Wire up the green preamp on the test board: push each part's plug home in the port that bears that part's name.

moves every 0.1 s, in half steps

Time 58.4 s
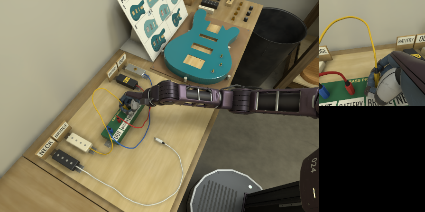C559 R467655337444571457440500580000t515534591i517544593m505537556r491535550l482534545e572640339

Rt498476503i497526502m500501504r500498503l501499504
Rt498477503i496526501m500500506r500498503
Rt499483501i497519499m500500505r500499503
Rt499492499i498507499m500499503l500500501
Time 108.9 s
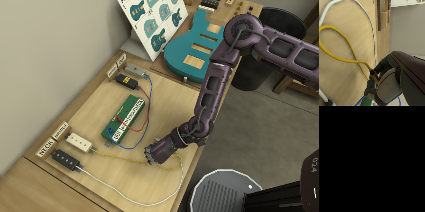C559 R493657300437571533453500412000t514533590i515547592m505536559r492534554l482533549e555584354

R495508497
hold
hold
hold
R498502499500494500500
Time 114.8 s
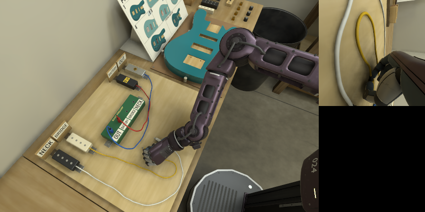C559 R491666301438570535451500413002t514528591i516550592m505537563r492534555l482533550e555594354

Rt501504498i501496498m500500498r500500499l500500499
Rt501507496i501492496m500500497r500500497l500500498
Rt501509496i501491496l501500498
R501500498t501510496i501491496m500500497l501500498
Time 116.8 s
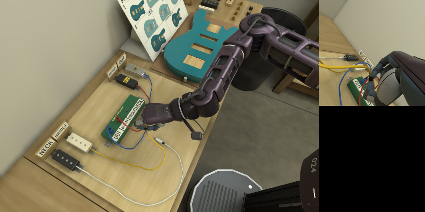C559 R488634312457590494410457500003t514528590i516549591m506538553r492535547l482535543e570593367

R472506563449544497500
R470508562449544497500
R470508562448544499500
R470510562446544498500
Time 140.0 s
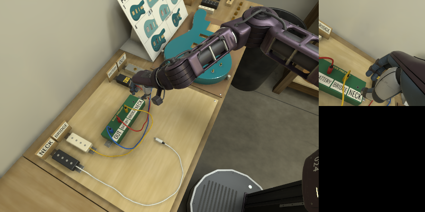C559 R484633341481598499419485557023t513522604i520556606m505557605r492534555l482533550e568586366

hold
hold
hold
R501500496
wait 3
Ri500502500
Rt499493501i499510501m500493495
Rt500481502i497521501m499484481
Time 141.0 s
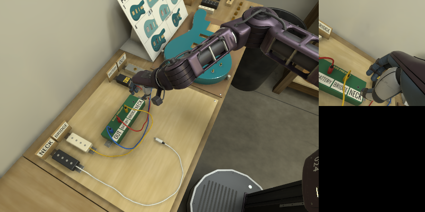C559 R484633341481598499419485557026t513519605i519562607m505553603r492534555l482533550e568586366

Rt500472500i497528499m500482468
Rt500474498i495523497m501489466
Ri495513497m501495476
Rm500498490
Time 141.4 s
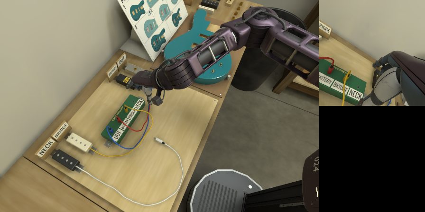C559 R484633341481598499419485557059t512491604i514588604m505537566r492534555l482533550e568586366

Rm500499495
hold
hold
R506498492507494500500t501507501i500493501
R514494483512484501500t501513497i500488495
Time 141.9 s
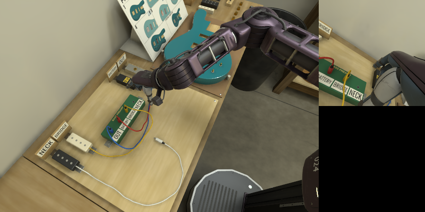C559 R484633341481598500419484556059t513491603i513587605m505537562r492534555l482533550e568586366

R528492466522470500500t500516490i500488493
R542492451531458501500t500513487i500491488
R551496438537450503500t500510489i500491489
R555498433537446503500t501511494i501490493
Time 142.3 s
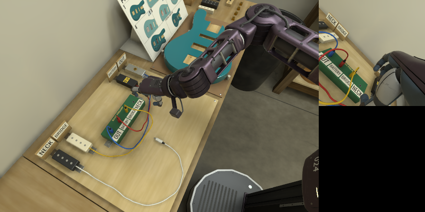C559 R491632333478597513408475530033t513509593i513571595m505537562r492534555l482533550e570585368

R554498430538444501500t501511498i501489497e508484506
R557498430539444500500t501510499i501494499
R557498430539444500500t500502500i501495500
R557500430538444501500i501495500
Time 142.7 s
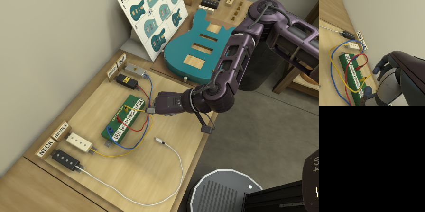C559 R501631320469591528405472487017t514520590i514561591m505537562r492534555l482533550e571583368

R555504433538444501500i500496500
R552510436538444501500t500501500e490486493
R541526446539444500500t501504500
R532542456538444501500t500502499i500498499
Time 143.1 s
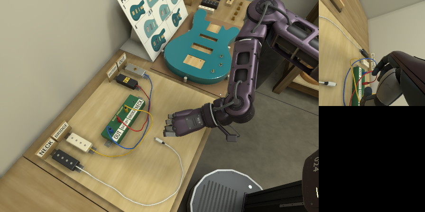C559 R511633309455582536418479446015t514519591i514557591m505537562r492534555l482533550e570581367

R520562470538446501500t500504499i501495499m500500498r500500498l500500498
R510572482536448500500t499500500i500499500m500501500r500500501l500499500
R496574495530458498500t500503500i500498500m500500499r500500499l500500499e493518496
R486568503522468500500t500500501i499503501m500500501r500500501l500500501e495518497
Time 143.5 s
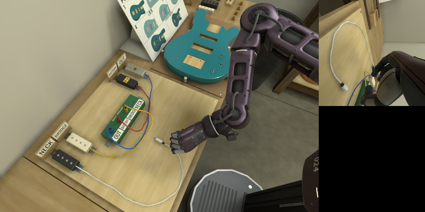C559 R513646305442572537442496419012t514522590i515555591m505537562r492534555l482532549e568585366

R483552508512482501500e497514498
R486534507506492499500e500514500
R492516504e500506500
hold
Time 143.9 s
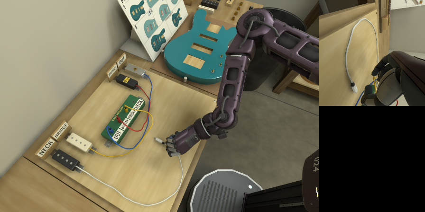C559 R510654307439570537449501414012t514522591i514557592m505537562r492534555l482533550e567588365

hold
hold
R493512500
R484528506499498502500
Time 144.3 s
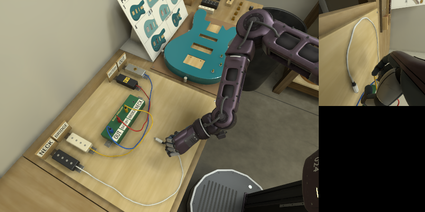C559 R509655307439570536449501414012t514522591i514557592m505537562r492534555l482533550e567588365

R475546512
R470550516
R468542515
R471526514t500502500i500499500
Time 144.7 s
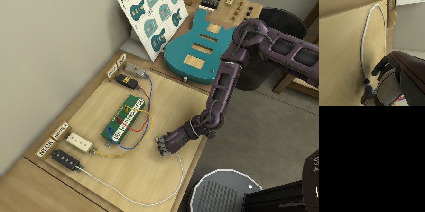C559 R503664310438570536450500413012t514522591i514557592m505537562r492534555l482533550e567595364

R479514510t501504499i501497499
R487508505t501503500i501497500
R493504503t501503499i501496499
Rt500501500i500499500
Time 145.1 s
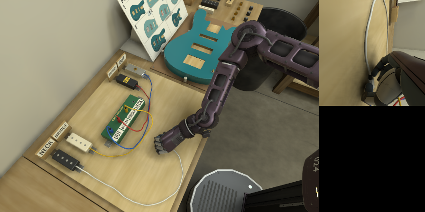C559 R500666312438570536450500413007t515526590i515554591m505537562r492534555l482533550e567596364

Rt500502499i500497499
Rt501505497i501493497m500500497r500500498l500500498
Rt500499500i500501500m500500501r500500501l501500500
Rm500500501r500500501
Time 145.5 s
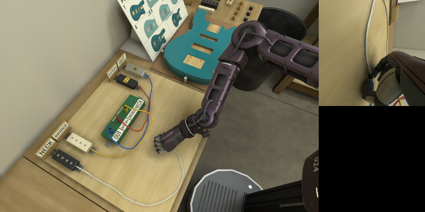C559 R500666312438570536450500413004t515527589i515551590m505537561r492534555l482533549e567596364

Rt500499501i500500501r500500501l500500501
R501502498t500505498i500494498m500500498r500500498l500500499
Rt501509496i502490496l500500498
Rt501509496i502491496m500500497r500500497
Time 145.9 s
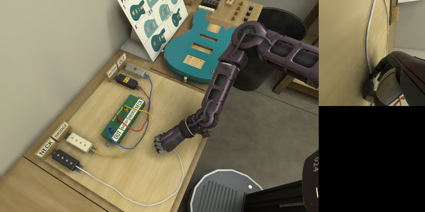C559 R500666312438570536450500413002t515529589i516550590m505537560r492534554l482533549e567596364

Rt501505499i501495498m500500497l501500498
R502502497t500506499i500494498r500500498l501500498
Rt500507497i500493497m500500497r500500498
Rt501508496i501492496r500500498l500500498
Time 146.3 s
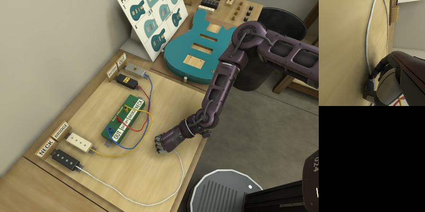C559 R500666312438570536450500413002t514529590i515549591m505537557r492534551l483533546e567596364

Rm500500497r500500498l500500498
R499502497t502509496i502491496r500500498
R501498496m500500498r500500498l500501498e496490499
R503490495
R509474494496502499500t501509496i501491495m500501498r500501498
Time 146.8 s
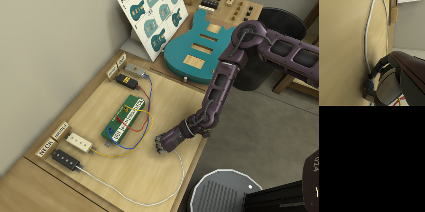C559 R501665312438570535450500413002t515529590i516549591m505537554r492534549l482534544e566595364

R513454492490508501500
R517438490479518498500
R518430488468528498500
R516428491458536498500r499501499l500501499
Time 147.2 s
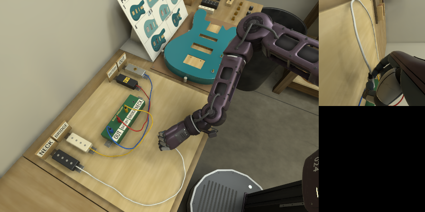C559 R504655310443575532441489420002t515529590i515549591m505538553r492534548l482534543e570591367

R511430495451540498500e532492521
R503434502448542499500
R493438514448542499500
R482444527448542499500
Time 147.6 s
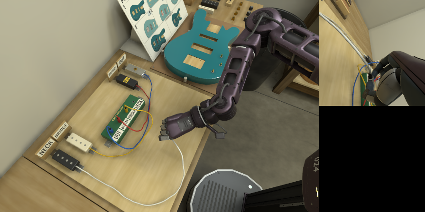C559 R505642311451585519422467447002t515529590i515549591m505538553r491535547l482535543e576590370

R475450536449542497500
R470460545449544497500
R468474551449544497500e525502512
R465488556448544499500
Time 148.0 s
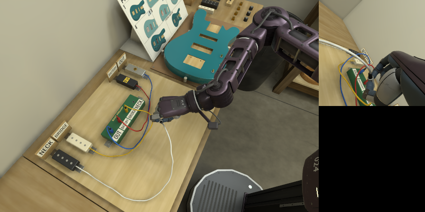C559 R499634319457590502411457486002t515529590i515549591m505538553r491535547l482535543e581591373

R464500560448542499500
R466508561449542497500
R468508563447542496500
R466508561449544497500
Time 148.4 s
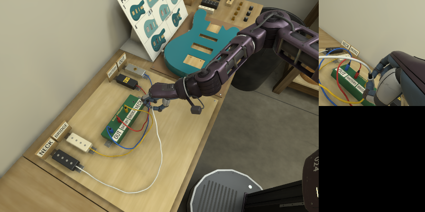C559 R492635330457588482411462526002t515529590i515549591m505538553r491535547l482535543e584594374

R465508563449544497500
R464510560449544497500
R465512559449542497500e496516495
R464522550452540496500e487516491
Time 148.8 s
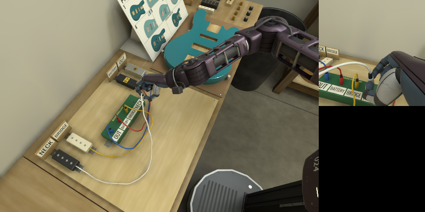C559 R485637342451580465424480562002t515529590i515549591m505538553r491535547l482535543e584598373

R459530543456538497500e478520485
R460542534465530498500e473526482
R464548521478520500500
R475546512490510501500
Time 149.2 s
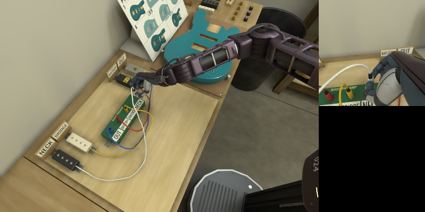C559 R477644349444571457438499578002t515529590i515549591m505538553r491535547l482535543e580603370

R486534503
R497518498
R499506497
hold
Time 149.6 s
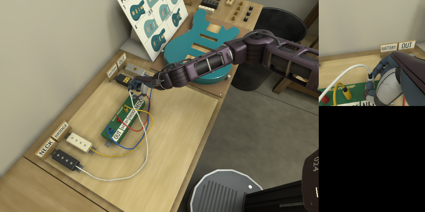C559 R475649350443570457439500580002t515529590i515549591m505538553r491535547l482535543e578606368

hold
hold
R500510493501500498500t502514492i503487492r500501500
R499520490t502516491i503486491
R501522491t502517491i504485491
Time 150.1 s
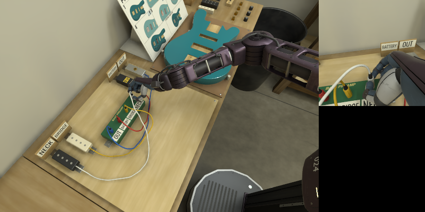C559 R475651349444571457439500579002t515529590i515549591m505538553r491536547l482535543e577607367

R501516496
R501510498i504484490
R501508498
hold
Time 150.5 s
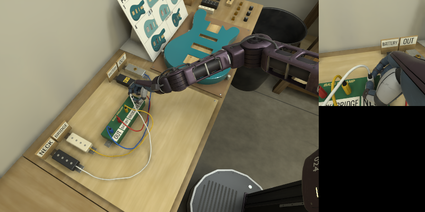C559 R475654349444571457439500580002t515529591i515549592m505538553r491536547l482535543e577609366

hold
hold
R502504497t503521485i505479484
R501506498t503523484i505478483
R501508498
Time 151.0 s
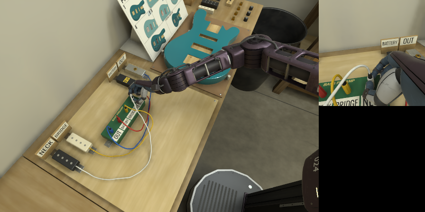C559 R475654349444571457439500580002t516529590i515549592m505538553r491536547l482535543e577609366

R499508497i505478482
R499510497
R499510497
hold
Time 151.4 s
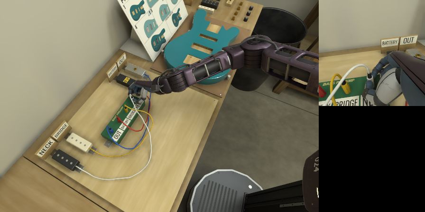C559 R475655349444571457439500580002t516529591i516549592m505538553r491536547l482535543e577609366

hold
R501510496
R501512496
hold
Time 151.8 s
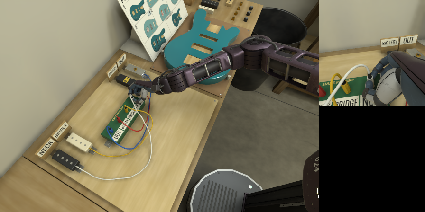C559 R475655349444571457439500580002t516529591i516549592m505538553r491536547l482535543e577610366

R499512497
hold
R501512496
hold
